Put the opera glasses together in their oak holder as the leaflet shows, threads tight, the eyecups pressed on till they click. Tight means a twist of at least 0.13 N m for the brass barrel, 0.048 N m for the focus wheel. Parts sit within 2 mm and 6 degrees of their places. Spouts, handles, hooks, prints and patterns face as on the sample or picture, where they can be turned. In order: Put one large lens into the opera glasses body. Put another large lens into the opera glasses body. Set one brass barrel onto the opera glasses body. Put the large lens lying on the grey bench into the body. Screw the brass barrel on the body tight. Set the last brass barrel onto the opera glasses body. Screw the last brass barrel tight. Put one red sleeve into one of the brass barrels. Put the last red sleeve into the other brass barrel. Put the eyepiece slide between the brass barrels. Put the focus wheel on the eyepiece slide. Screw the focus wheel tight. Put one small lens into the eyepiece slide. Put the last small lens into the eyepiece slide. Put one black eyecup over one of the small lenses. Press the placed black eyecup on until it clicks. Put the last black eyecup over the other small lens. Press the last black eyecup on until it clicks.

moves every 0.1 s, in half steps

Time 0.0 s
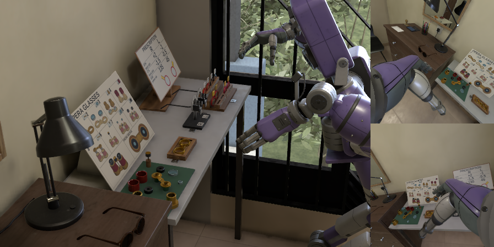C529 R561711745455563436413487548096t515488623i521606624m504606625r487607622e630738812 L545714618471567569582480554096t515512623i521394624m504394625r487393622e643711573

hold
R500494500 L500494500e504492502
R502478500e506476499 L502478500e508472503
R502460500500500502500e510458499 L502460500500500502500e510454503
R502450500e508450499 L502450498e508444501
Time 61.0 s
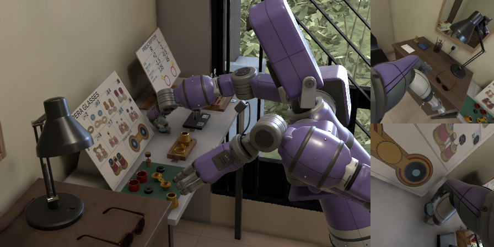C529 R475793772530590532427500569027t515518625i515575626m507543574r490541566e551728729 L502701553472567569582480554096t515512623i521394624m504394625r487393622e602694508

hold
R500500500t500501500
hold
Ri500501500
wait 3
Rt500505500i500495500
R500502500i500494500
Rt500505500i500494500
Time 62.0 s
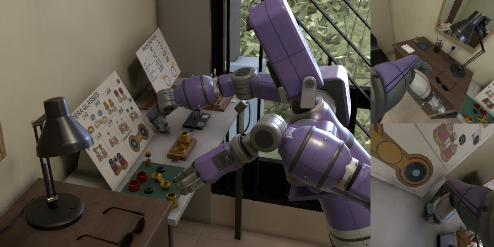C529 R475793772530590532427500569021t514522625i515572626m507543574r490541566e551728729 L502701553472567569582480554096t515512623i521394624m504394625r487393622e602694508

Rt500505500i500494500
Ri500493500
Rt501505500i501493500
Rt501504499i501495499
Rt501506499i501493498m500500497r500500497
Rt501506498i501493498
Rt501509498i501491498m500500497r500500497
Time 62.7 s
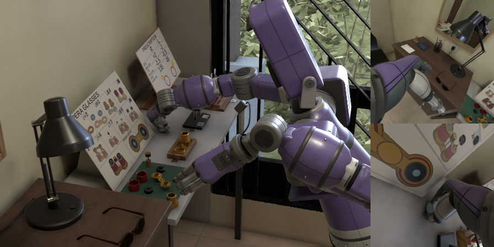C529 R475793772530590532427500569016t514525625i515568626m507543572r490541563e551728729 L502701553472567569582480554096t515512623i521394624m504394625r487393622e602694508

Rm500500497r500500497
hold
Rt501508499m500500497r500501497
hold
hold
R500492500m500501498
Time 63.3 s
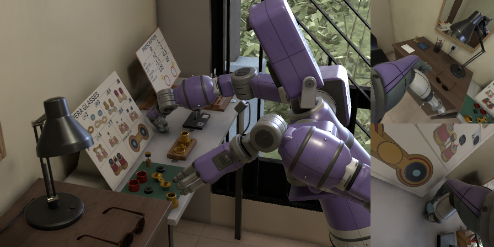C529 R475793772530590532427500569016t514525625i515568626m507543568r490542559e551728729 L502701553472567569582480554096t515512623i521394624m504394625r487393622e602694508

R502478500
R503452494500496500500t500507499
R506434479500490500500i501493499m499500501
R516432454500474500500t500507499r500500501
R527442429500462500500
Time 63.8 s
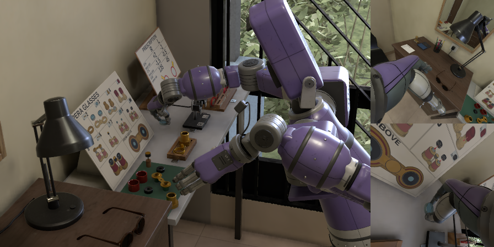C529 R477780765526590536419500559017t515525625i515568626m506544567r490542559e557723735 L502701553472567569582480554096t515512623i521394624m504394625r487393622e602694508

R535460410500452500500
R536478402498448498500e568480533
R536492400498446498500e561486526
R536500402498448498500t500508498i501492498e554490521
R537512404500448500500i501491498
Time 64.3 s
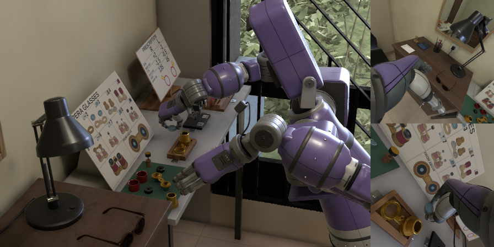C529 R485776744510590543403500523016t515525625i515568626m506544567r490542560e574718743 L502701553472567569582480554096t515512623i521394624m504394625r487393622e602694508

R535522408500450500500r500500499
R529538427498460498500m500500499
R519548448498472498500
R511546471498484498500t500507499i501493499
R505536487498492500500m500500501
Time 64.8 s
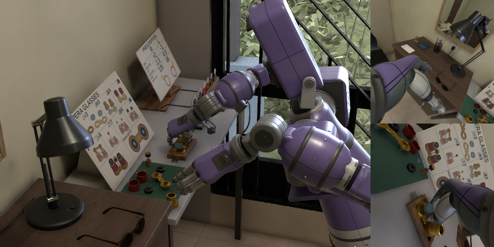C529 R491785727496590544400500491017t515525625i515568626m506544566r490542559e580722745 L502701553472567569582480554096t515512623i521394624m504394625r487393622e602695508

Rr500500501
R500506500500500500500
Rm500500501
hold
R500500500
R500502500
R502504500
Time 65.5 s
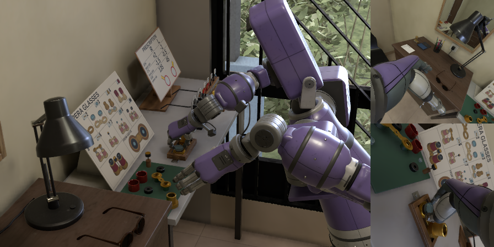C529 R491787727496590544400500491016t515525625i515568626m506544567r490542560e580723744 L502701553472567569582480554096t515512623i521394624m504394625r487393622e602695508

R502506500
R502508500
R500510500
R500510500
R500508500
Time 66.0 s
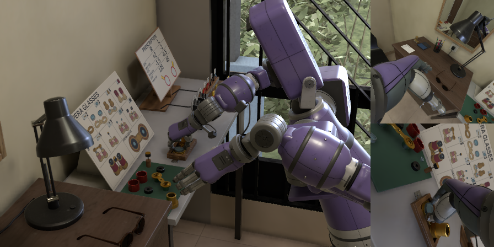C529 R491789727496590544400500491016t514525625i515568626m506544567r490542560e580723744 L502701553472567569582480554096t515512623i521394624m504394625r487393622e602695508

R500508500
R500500500
hold
hold
hold
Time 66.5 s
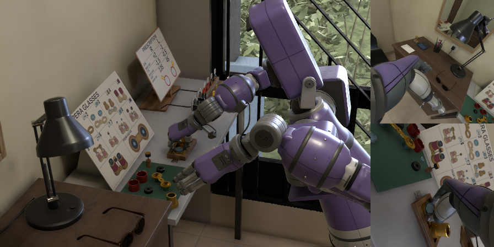C529 R491789727496590544400500491016t514525625i515568626m506544567r490542560e580724744 L502701553472567569582480554096t515512623i521394624m504394625r487393622e602695508

hold
hold
R500500502t501504499i500495499
R500500502500498500500t500501500i500499500
R500500502500496500500t500499500i500501500
R500498500t500498500i500502500
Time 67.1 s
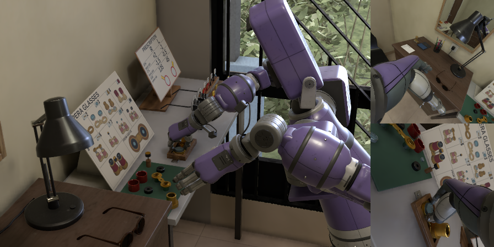C529 R491789727495590543401500489017t514524625i515569626m506544568r490542560e580723744 L502701553472567569582480554096t515512623i521394624m504394625r487393622e602695508

R500490500500498500500t500498500i500503500
R500480502498496500500t500497500i500503500
R503472508494486499500t500494500i500507500m500500502r500499502
R508468515490472497500t501496499i500505499m500499503r500499504
R510460523483460494500i500502499m500499504r500499504
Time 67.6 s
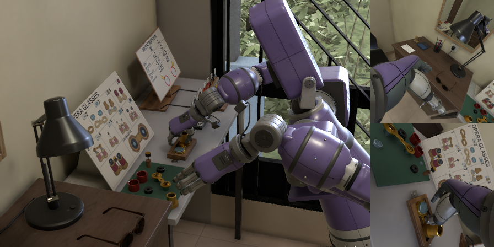C529 R492783729491592538403501476026t514519624i515575626m506543570r490541563e585721746 L502701553472567569582480554096t515512623i521394624m504394625r487393622e602695508

R511456529479450492500t501501500m500500504r500500503
R509454529479446492500i500499500r500500502
R507454531479446492500m500501502
R505460526483452492500
R506472520485460491500m500500501r500500501
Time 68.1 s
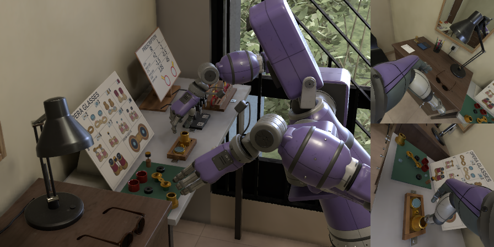C529 R494772735486597518422500437025t515520625i515575625m506544574r490541565e591716747 L502701553472567569582480554096t515512623i521394624m504394625r487393622e602695508

R505484510491472493500
R503494506493482495500
R500498502
hold
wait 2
Rt500497500i501504501m500500504
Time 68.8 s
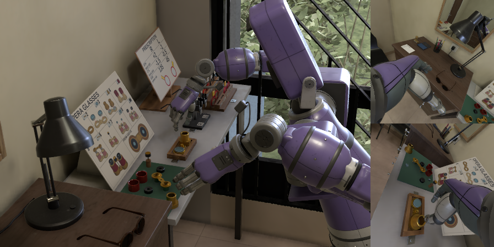C529 R494771736488599512429500429025t515520625i515575625m506544574r490541566e588716746 L502701553472567569582480554096t515512623i521394624m504394625r487393622e602695508

Rt500487501i501513501m499504521
Rt500476500i504521501m498527543
Rt501473498i506523499m500552545
Rt501480498i506516498m501556528
Ri505510498m502538508
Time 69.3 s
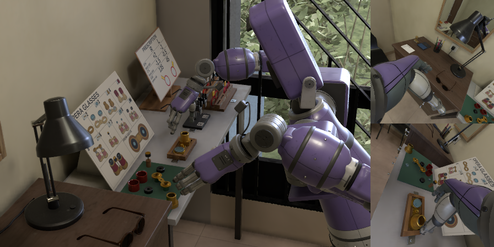C529 R494771736488599512429500429089t515492624i521601626m505589626r490541566e588716746 L502701553472567569582480554096t515512623i521394624m504394625r487393622e602695508

Rt500496499m501517499
hold
hold
hold
R502500502
R509500505 B501500503
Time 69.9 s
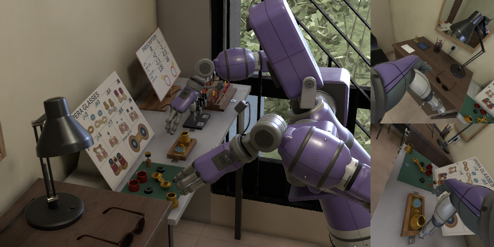C529 R494771736488599512429500429096t515487623i524604625m506606625r490541566e588716746 L502701553472567569582480554096t515512623i521394624m504394625r487393622e602695508

R517500510500502500500 B502500508
R526500516500504500500 B503500513
R534500521500506500500 B504500516
R540500525500508500500 B505500518
R544500527500508500500 B505500520
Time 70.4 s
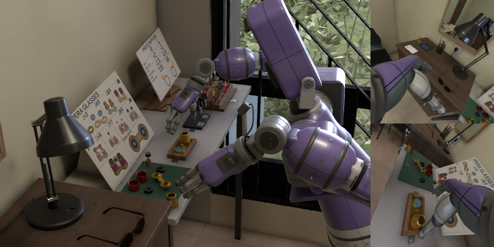C529 R495771736487598512430500429096t515487623i524604625m506606625r490541566e588716747 L504701549469567568580480557096t515512623i521394624m504394625r487393622e605695509

R546502527500508500500 B505500522
R545500526500508500500 B505500522
R543500525500508500500 B505500520
R538500524500508500500 B505500518
R532500520500506498500 B504500516
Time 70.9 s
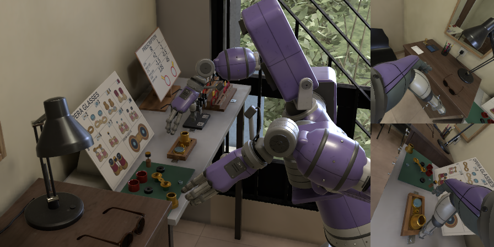C529 R494771736487598512430500429096t515487623i524604625m506606625r490541566e588716748 L507701543464567565575480563096t515512623i521394624m504394625r487393622e610695510

R522500514500504498500 B503500512
R514500508 B502500507
R506500502500502500500
R502500500
hold
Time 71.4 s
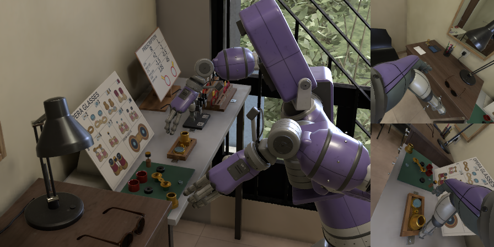C529 R494771736488598512430500429096t515487623i524604625m506606625r490541566e588715748 L507701541462567564574480565096t515512623i521394624m504394625r487393622e612695511

hold
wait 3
E497502
E479512
E450529
E419546
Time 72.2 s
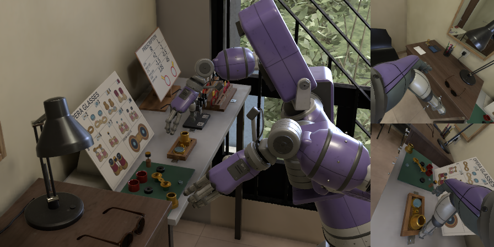C529 R494771736488598512430500429096t515487623i524604625m506606625r490541566e588715747 L507701541462567564574480565096t515512623i521394624m504394625r487393622e612695511

E404555
E411551
E438536
hold
hold
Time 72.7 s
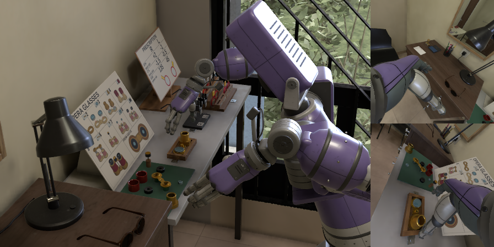C529 R494771736488598512430500429096t515487623i524604625m506606625r490541566e588715748 L507701541462567564574480565096t515512623i521394624m504394625r487393622e612695511

hold
hold
hold
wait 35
R501498502500494500500t500507502i500498501m500497501
R501498502499486498500t500513502i500493501m500492501
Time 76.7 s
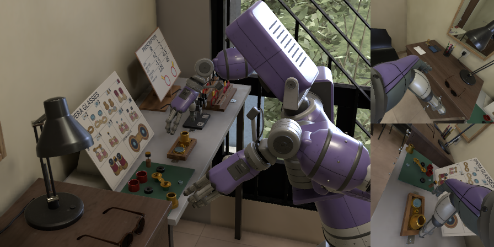C529 R494771736488598512432500427096t515491624i524603625m506605625r490541566e588715748 L507701541462567564574480565096t515512623i521394624m504394625r487393622e612695511

R503500505497474497500t500516501i500488500m500487500
R502504508496462495500t500512500i500489500m500489500
R501508513495448494500t500510500i500491500m500489500
R502510514496438491500t499512500i500489500m500488500
R502512514498432490500t500514500i500489500m500488500
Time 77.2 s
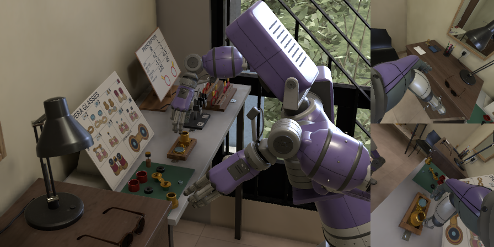C529 R495772739490599503466500406058t515512625i523584626m506585625r490541566e577717747 L507701542462567564574480565096t515512623i521394624m504394625r487393622e612695511

R504512514498432490500t500512500i500490500m500488500
R503514512499432489500t500503500i500490500m500489500
R503514512501434488500t500502500i500495500m500495500e413504474
R501512511502442490500t500499500i500499500e423500472
R501510511503450492500t500506499i500498499m500498499r500500498
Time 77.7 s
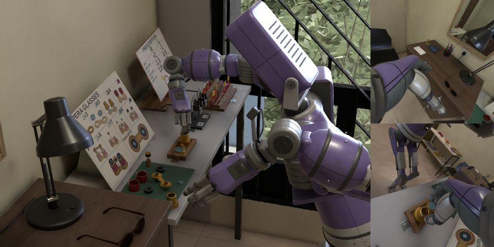C529 R496775741497600499522499402041t515519625i524575626m506575626r490541566e557719742 L507701541462567564574480565096t515512623i521394624m504394625r487393622e612695511

R502510508504466494500t500501500i500498500m500498500r500499500
R502510504503480497500t500502500i500497500m500498500
R501504502502490499500t500504500i500496500m500497500r500500498
Rt500501500i500499500m500499500r500501500
Rt500499500i500501500r500500501
Rm500501500
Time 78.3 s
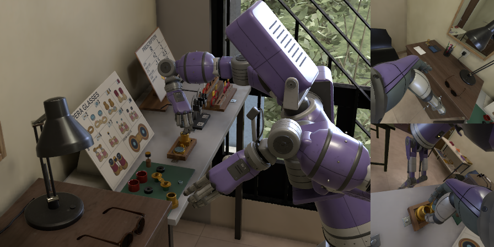C529 R496777742500600500535500406035t515522624i524572626m506571625r490540566e551719739 L507701541462567564574480565096t515512623i521394624m504394625r487393622e612694511

hold
R500504500
R500508500
R500516500
R500522500
R500526500501502497500
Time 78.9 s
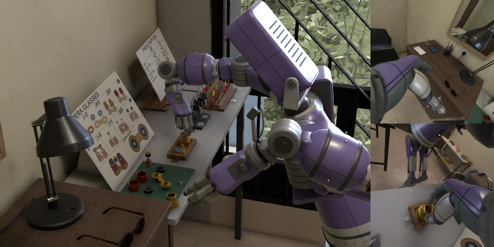C529 R496780742500600500535500406036t515521624i524572626m506572625r490540566e550721738 L507701541462567564574480565096t515512623i521394624m504394625r487393622e612694511

R500524500
R500518500500500500500
R500512500
hold
hold
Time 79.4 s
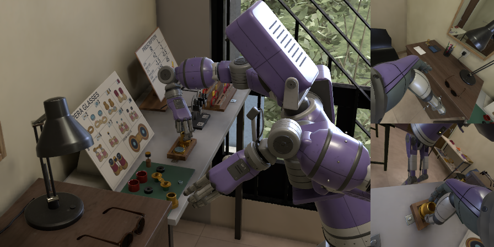C529 R496784742500600500535500406036t515521624i524572626m506572625r490540566e550723738 L507701541462567564574480565096t515512623i521394624m504394625r487393622e612694511

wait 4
Rt500505500i500494500m500495500
R500500500500502500500
Rt500505500i500494500m500495500
R500500500500504500500t500505500i500494500m500495500
R500500500500520500500t500501500i500498500m500499500
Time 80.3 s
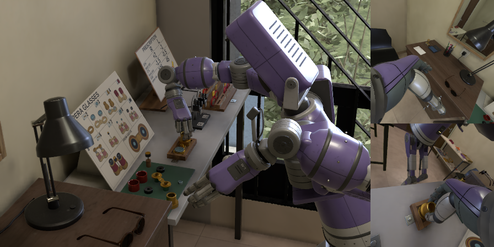C529 R496783742500600500533500406027t515525625i524567626m506567626r490540566e550722738 L507701541462567564574480565096t515512623i521394624m504394625r487393622e612694511

R500502500500548500500t501508498i499495499m500497499r500501499
R501504502500576500500t502516495i499493497m500494497r500500497
R501506502500596500500t503521493i499490496m500491496
R501504502500608500500t503520494i499491497r500500497
R502502499501612502500i498489498m500491497r500500497
